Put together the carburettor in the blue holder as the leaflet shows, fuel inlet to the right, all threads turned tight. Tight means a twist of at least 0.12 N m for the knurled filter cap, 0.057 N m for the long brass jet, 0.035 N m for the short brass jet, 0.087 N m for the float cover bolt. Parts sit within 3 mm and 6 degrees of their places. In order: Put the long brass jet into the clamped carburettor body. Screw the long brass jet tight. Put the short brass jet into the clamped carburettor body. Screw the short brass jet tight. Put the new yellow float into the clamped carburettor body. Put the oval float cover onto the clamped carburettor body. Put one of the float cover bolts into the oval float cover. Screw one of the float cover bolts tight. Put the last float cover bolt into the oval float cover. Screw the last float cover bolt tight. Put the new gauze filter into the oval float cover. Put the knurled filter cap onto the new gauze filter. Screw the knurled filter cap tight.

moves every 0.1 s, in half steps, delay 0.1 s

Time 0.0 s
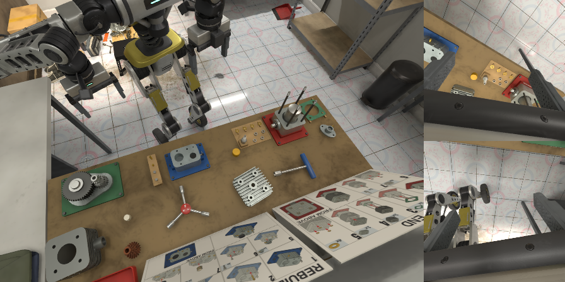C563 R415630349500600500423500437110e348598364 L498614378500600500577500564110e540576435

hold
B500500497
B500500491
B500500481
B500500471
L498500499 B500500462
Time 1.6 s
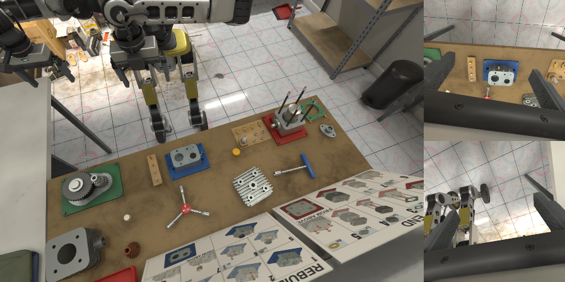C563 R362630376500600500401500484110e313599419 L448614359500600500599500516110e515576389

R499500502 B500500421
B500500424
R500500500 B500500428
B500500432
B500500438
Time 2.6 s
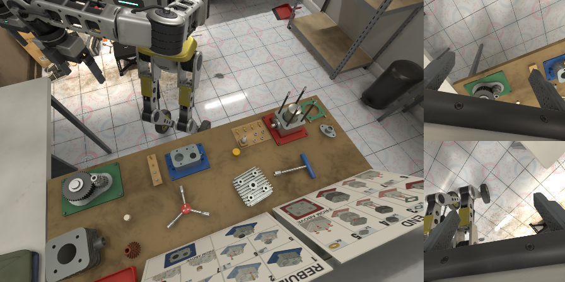C563 R332630421500600500405500532110e309598485 L401614366500600500595500468110e471576360

B500500488
R501500498 B501500498
B506500509
B512500520
R499500497 B520501531
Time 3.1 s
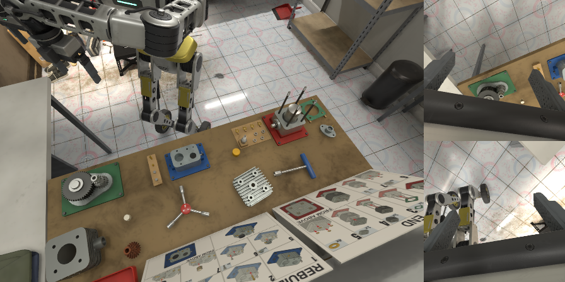C563 R332630420500600500405500532110e309598486 L400614364500600500595500468110e469576359

R499500497 L502502496 B526501542
R500500496 B532501551
B537502558
R501500498 L500500500 B541503565
L503500499 B545503571
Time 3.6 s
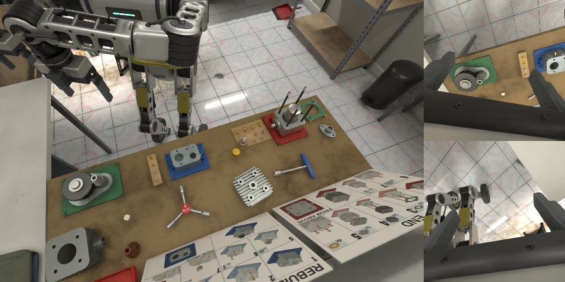C563 R338630380500600500401500512110e302597439 L416615340500600500599500488110e486576349

B547503576
B549503578
B549504579
B549504578
B547503575
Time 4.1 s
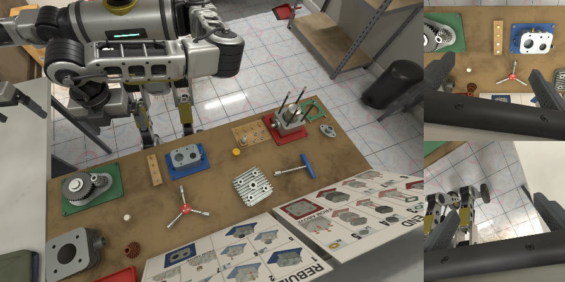C563 R357630333500600500401500486110e306597387 L443615315500600500599500515110e506576343

B544503571
B541503566
B537502560
B532501552
B526501542
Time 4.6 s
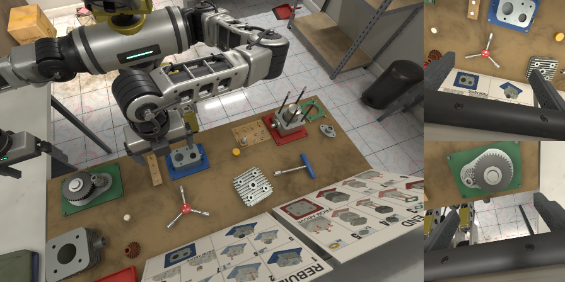C563 R386630295500600500408500461110e324597332 L474615299500600500592500539110e529576342

L497498501 B520501532
B513500521
B506500510
R496500503
L497500501
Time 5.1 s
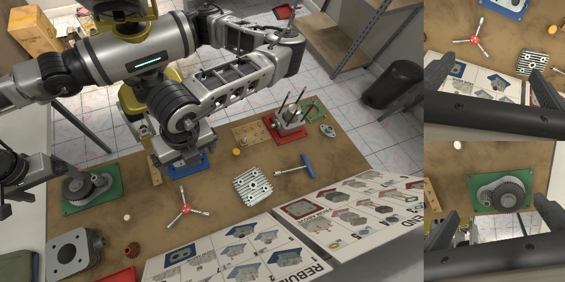C563 R398630284500600500412500453110e335597311 L486614296500600500588500547110e538576343

hold
hold
hold
hold
L486512509500502500460
L470528518500502500460
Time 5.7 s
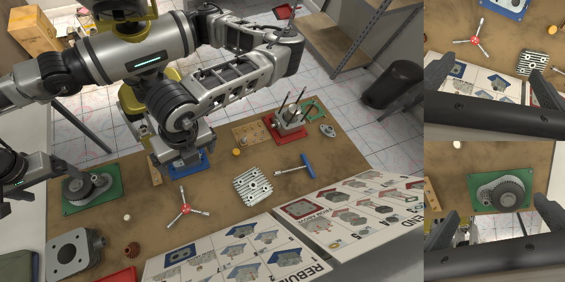C563 R398630284500600500411500453110e335598312 L485615296500600500588500547108e537576342

L453546529500504500460
L439558538500504500460
L430566546500506500465
L426570549500506500500
L423572550500506500500
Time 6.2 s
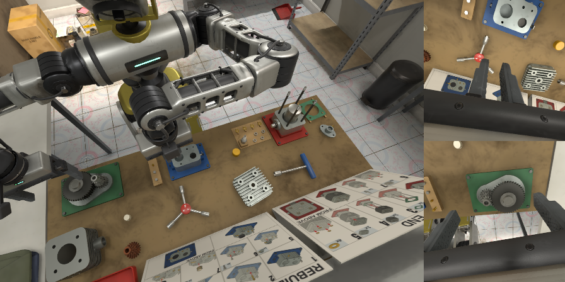C563 R398630284500600500411500453110e335598312 L472627304500600500590500543018e534581339

L422572549500506500500
L422572549500506500500e451526474
L423574550502506501500e445524475
L427578547502508501500e444534477
L437580541499508502500
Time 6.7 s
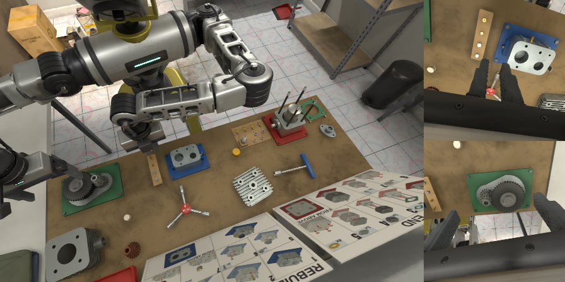C563 R398630284500600500411500453110e335598312 L451647317500600500592500538018e521589332

L462580525499506502500
L485574510500504500500
L497558501
L500538500
L500518500
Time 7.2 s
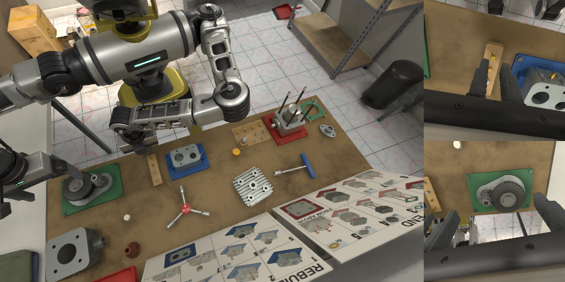C563 R398630284500600500411500453110e335598312 L442667323500600500594500534018e512599329

L500506500
hold
hold
L498510499
L498520499500498500500
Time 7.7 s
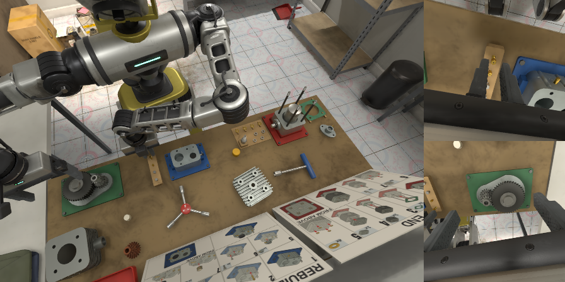C563 R398630284500600500411500453110e335598312 L442670323500600500594500534018e512601329

L498524499
L501520498
hold
hold
L500500500
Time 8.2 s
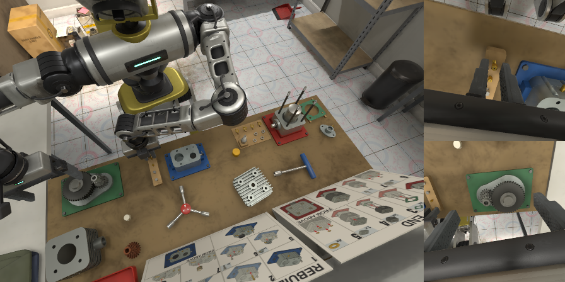C563 R398630284500600500411500453110e335598312 L442675323500600500594500534018e511603329

L500500500499500502482
hold
hold
hold
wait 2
L500480500
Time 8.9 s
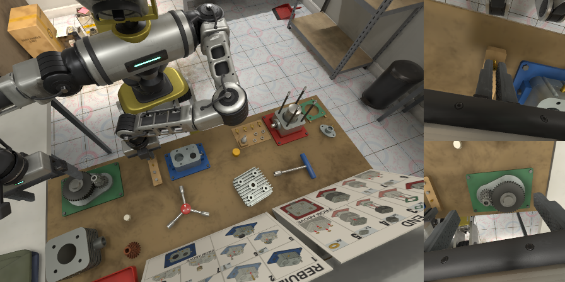C563 R398630284500600500411500453110e335598312 L442675323500600500594501535007e512603329

L500458500500496500500
L500436500501482498500e505462498
L508426502501466498500e512456502
L542434507500448500500e548462512
L580450511500434500500e580468525
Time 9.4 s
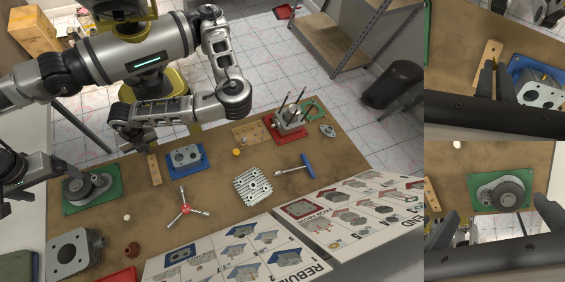C563 R398630284500600500411500453110e335598312 L445659324500600499583500556007e517595330

L605474516502434501500
L613492518500438500500
L607502516501446498500
L591504512501454498500
L559514509501470498500
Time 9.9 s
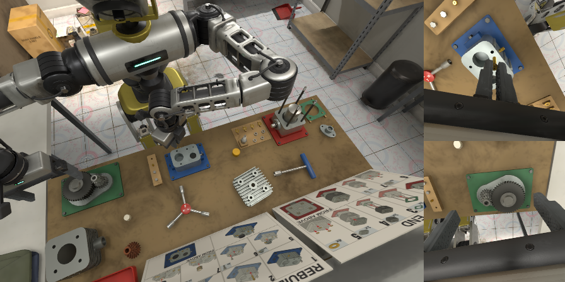C563 R398630284500600500411500453110e335598312 L473656328500600499541501591007e543592343

L528522503501486498500
L508516502
L502506501500500500500
hold
hold
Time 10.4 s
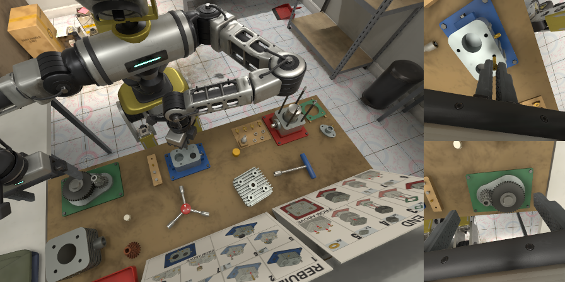C563 R398630284500600500411500453110e335598312 L477659328500600500536500593007e546594345

L501506498
L501510498
L500512500
L498510499
L498506499
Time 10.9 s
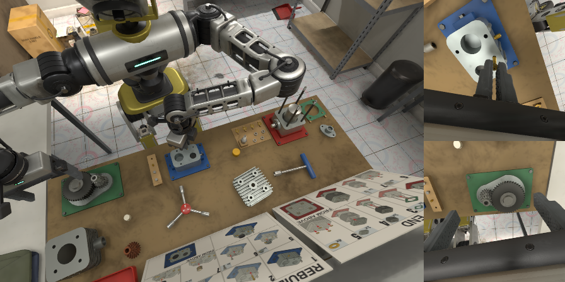C563 R398630284500600500411500453110e335598312 L477661328500600500536500593007e546595345

L500502500
hold
hold
L500508500
L500514500
L500518500
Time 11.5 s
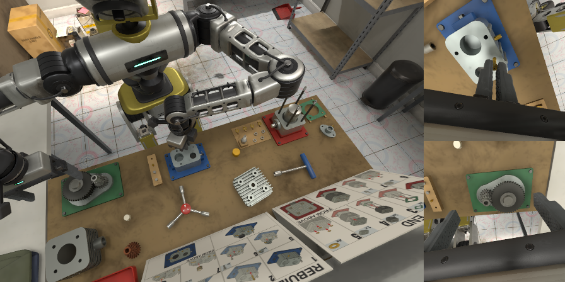C563 R398630284500600500411500453110e335598312 L477662328500600500536500593007e546596345

L500518500
L500516500
L500514500500508500500
L498510499500546500500e497498496
L498504499500588500500e497492496
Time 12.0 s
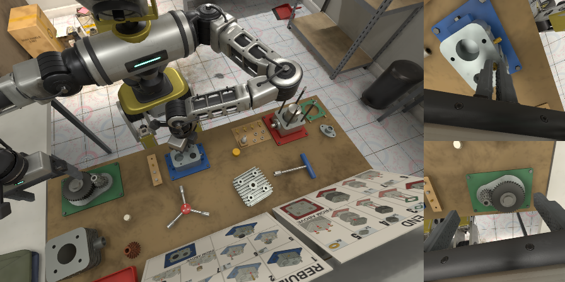C563 R398630284500600500411500453110e335598312 L476667328500600500542500591007e545598345

L500502500500608500500
L500502500500612500500
L500502500502612501500e498490499
L500502500502612501500
L500502500500612500500
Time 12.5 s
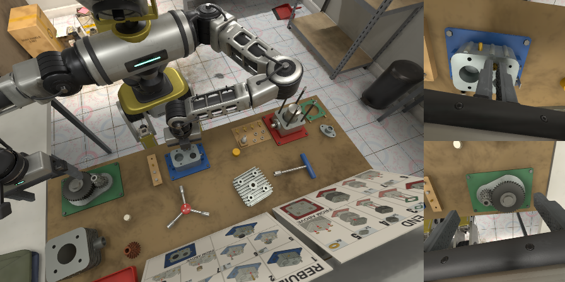C563 R398630284500600500412500453110e335598312 L476667328500600500600500503007e545595344

L500502500500612500500e495488497
L500502500500612500500
L500502500500612500500
L500502500500612500500
L500502500500612500500e496490498
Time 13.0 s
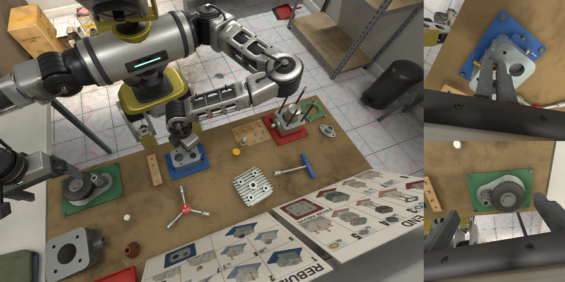C563 R398630284500600500411500453110e335598312 L476667328500600500552500415007e544593344

L500502500500612500500
L500502500500612500500
L500502500500612500500
L500502500500612500500
L500502500500612500500e498490499
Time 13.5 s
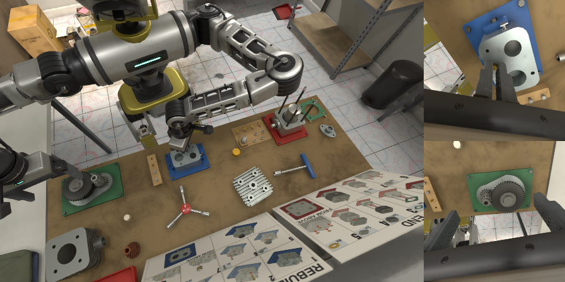C563 R398630284500600500411500453110e335598312 L476667328500600500462500408007e544592344

L500502500500612500500
L500502500500612500500
L501502498500612500500
L501502498500612500500e498492499
L501502498500612500500
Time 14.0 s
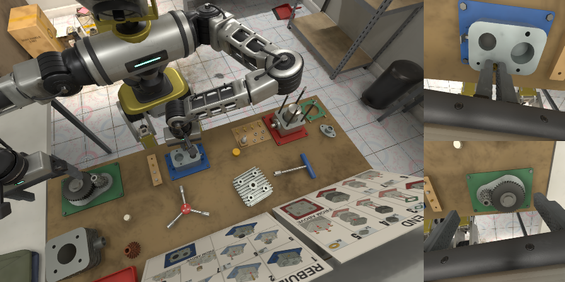C563 R398630284500600500411500453110e335598312 L476667328500600500401500487007e543590343

L500502500500612500500
L500502500500612500500
L498502499500612500500
L498502499500604500500e498492499
L498502499500564500500
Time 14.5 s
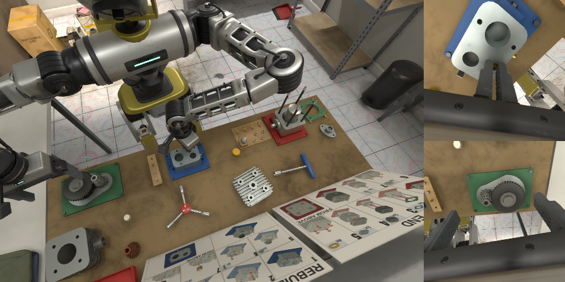C563 R398630284500600500412500453110e335598312 L476667328500600500446500584007e543588343

L498502499500524500510
L498502499500504500507
hold
hold
hold
hold
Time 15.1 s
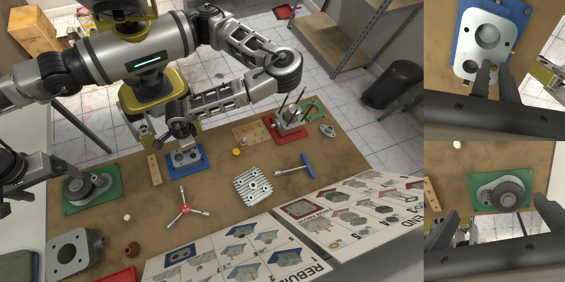C563 R398630284500600500411500453110e335598312 L476667328500600500455500590014e542588343

L502498501500452500500
L502498501500404500500
L500500500500384500500
L498500499500382500500e498500499
L500500500500384500500
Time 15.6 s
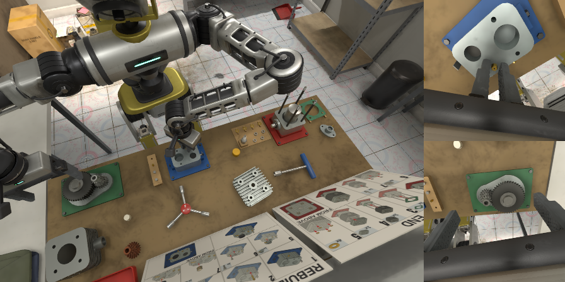C563 R398630284500600500411500453110e335598312 L476667328500600500409500542014e543590343

L500500500500384500500
L500500500500384500500
L500500500500384500500
L500500500498382499500e498502499
L500500500498382499500
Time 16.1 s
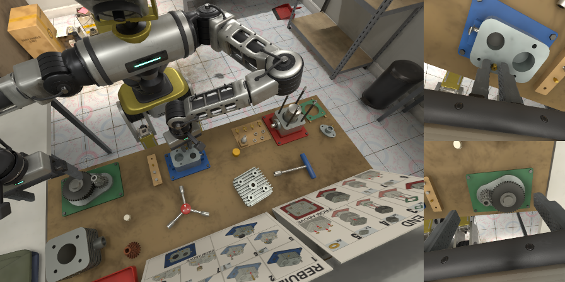C563 R398630284500600500411500453110e335598312 L476667328500600500421500439014e544591343

L500500500500384500500
L500500500500384500500e500504500
L500500500500384500500
L500500500500384500500
L500500500500384500500
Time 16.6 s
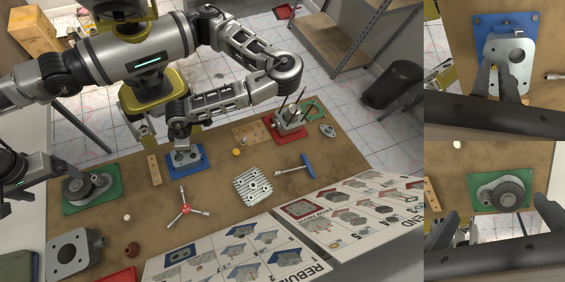C563 R398630284500600500411500453110e335598312 L476667328500600500518500402014e544592344

L500502500500382500500e500506500
L500500500500382500500
L500500500500384500500
L500500500500384500500
L500500500500384500500e502508501
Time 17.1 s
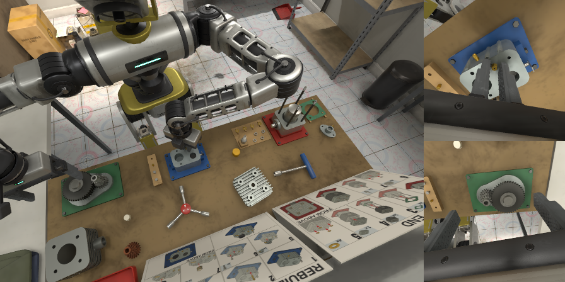C563 R398630284500600500411500453110e335598312 L476667328500600500596500471014e544594344

L500500500500384500500
L500500500500382500500
L500502500500382500500e504508502
L500500500500392500486
L500500500498432499500
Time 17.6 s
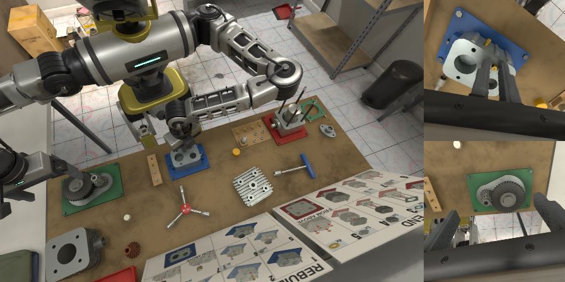C563 R398630284500600500411500453110e335598312 L476667328500600500570500571014e545597344

hold
L500500500500496500500
L500500500500508500500
L500500500500550500500
L500500500500594500500e496488498
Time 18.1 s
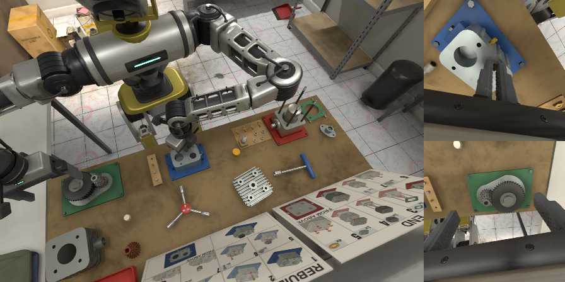C563 R398630284500600500411500453110e335598312 L476667328500600500560500580007e545598344

L500500500502612501500
L500500500500616500500
L500500500500618500500
L500500500500618500500e496484498
L500500500500616500500
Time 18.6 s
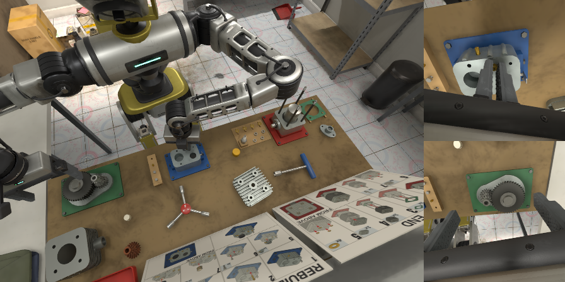C563 R398630284500600500411500453110e335598312 L476667328500600500597500476007e545594344

L500500500500616500500
L500500500500618500500
L500500500500618500500
L500500500500616500500e496488498
L500500500500616500500
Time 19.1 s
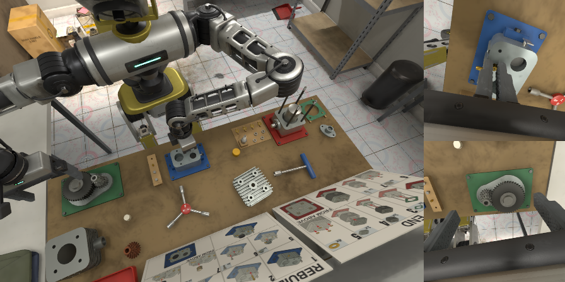C563 R398630284500600500411500453110e335598312 L476667328500600500524500403007e544592344

L500500500500618500500
L500500500500618500500
L500500500500618500500
L500500500500618500500e496490498
L500500500500616500500
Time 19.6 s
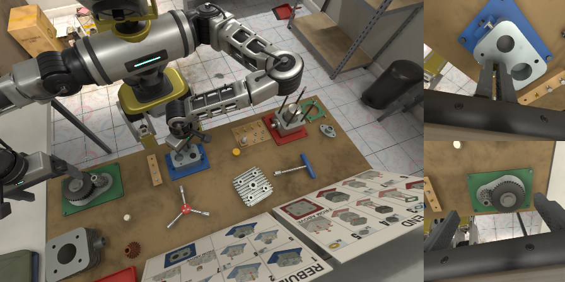C563 R398630284500600500411500453110e335598312 L476667328500600500432500427007e544591344

L500500500500616500500
L500500500500618500500
L500500500500618500500
L500500500500616500500e494490499
L500500500500616500500
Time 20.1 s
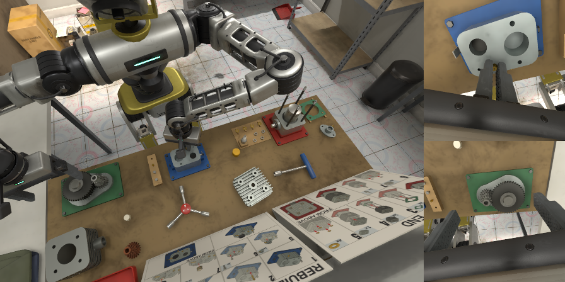C563 R398630284500600500412500453110e335598312 L476667328500600500407500537007e543589343

L500500500500618500500
L500500500500610500500
L500500500500568500500
L500500500500524500510
L500500500500504500507
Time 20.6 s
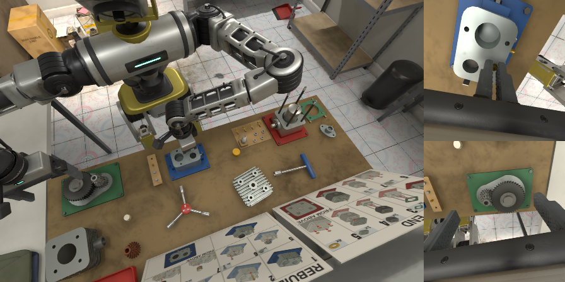C563 R398630284500600500411500453110e335598312 L476667328500600500457500590008e543589343

hold
hold
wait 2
L500500500500452500500e498496499
L500500500500402500500
L500500500500384500500
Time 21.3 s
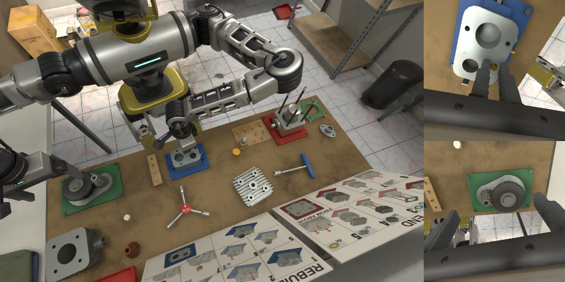C563 R398630284500600500411500453110e335598312 L476667328500600500446500584014e543589343

L500500500500382500500
L500500500500382500500e500500500
L500500500500382500500
L500500500500382500500
L500500500500382500500
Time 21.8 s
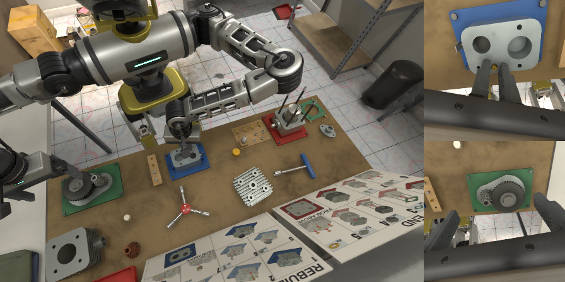C563 R398630284500600500411500453110e335598312 L476667328500600500401500490014e543590343

L500500500500384500500e500502500
L500500500500384500500
L500500500501382498500
L500500500501382498500
L500500500500382500500
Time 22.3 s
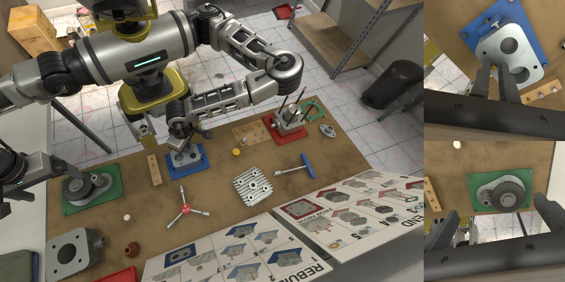C563 R398630284500600500411500453110e335598312 L476667328500600500464500407014e544591343

L500500500498382499500e500502500
L500500500498384499500
L500500500500384500500
L500500500500382500500
L500500500500382500500e500504500
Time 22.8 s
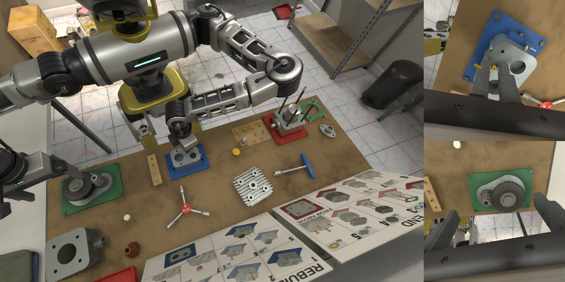C563 R398630284500600500411500453110e335598312 L476667328500600500566500425014e544594344

L500500500500382500500
L500500500500382500500
L500500500500382500500
L500500500500382500500e504506502
L500500500500384500500
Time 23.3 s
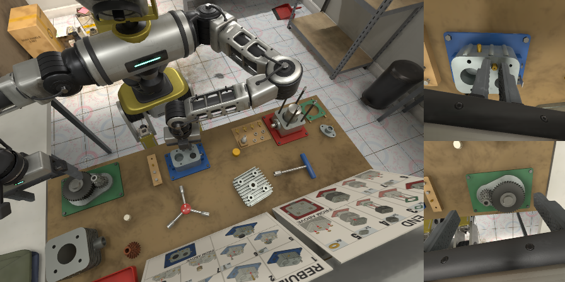C563 R398630284500600500411500453110e335598312 L476667328500600500593500536014e545596344

L500500500500392500486
L500500500500432500500
L500500500498474499500
hold
L500500500500508500500
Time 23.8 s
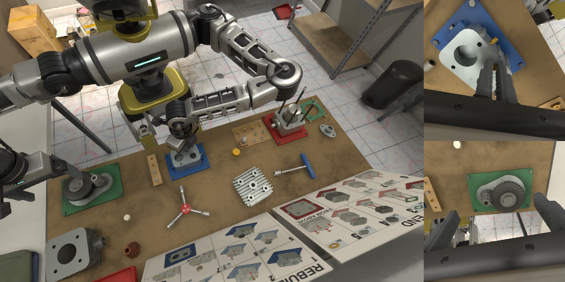C563 R398630284500600500411500453110e335598312 L476667328500600500553500585007e545598344

L500500500500550500500
L500500500500594500500e496488498
L500500500502614501500
L500500500502616501500
L500500500500616500500e496490498
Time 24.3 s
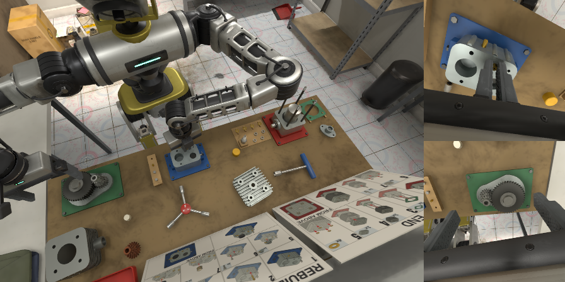C563 R398630284500600500411500453110e335598312 L476667328500600500591500542007e545596344

L500500500500618500500
L500500500500618500500
L500500500500618500500e496488498
L500500500500618500500
L500500500500618500500
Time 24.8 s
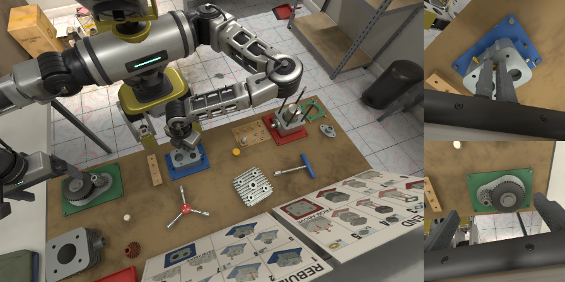C563 R398630284500600500411500453110e335598312 L476667328500600500579500438007e544594344

L500500500500618500500
L500500500500616500500e498488499
L500500500500616500500
L500500500500618500500
L500500500500618500500
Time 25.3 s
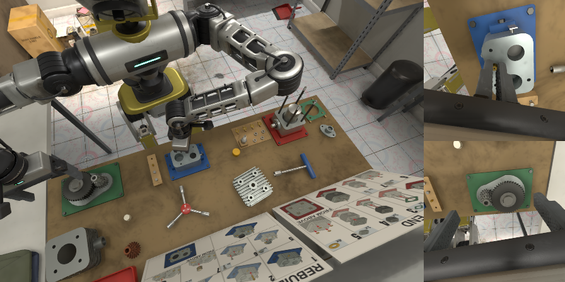C563 R398630284500600500411500453110e335598312 L476667328500600500481500402007e544591343

L500500500500618500500e498490499
L500500500500618500500
L500500500500618500500
L500500500500616500500
L500500500500616500500
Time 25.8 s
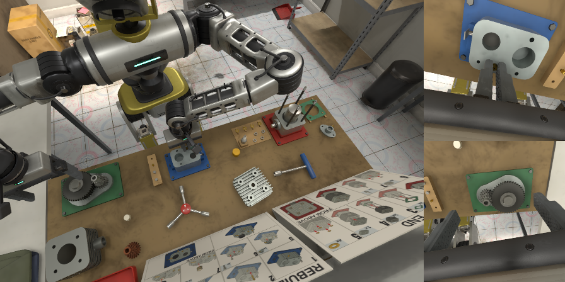C563 R398630284500600500411500453110e335598312 L476667328500600500404500473007e543590343

L500500500500618500500e494490499
L500500500500618500500
L500500500500618500500
L500500500500610500500
L500500500500568500500
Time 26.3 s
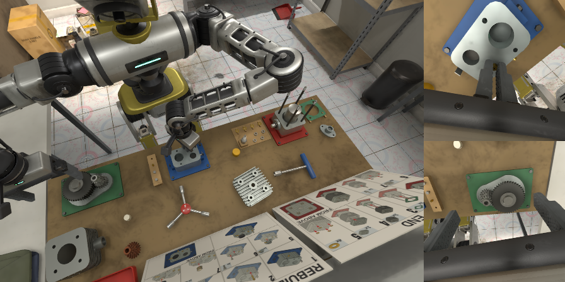C563 R398630284500600500411500453110e335598312 L476667328500600500432500573007e543589343

L500500500500524500510
L500500500500504500507
hold
hold
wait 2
L500500500500452500500e496496498
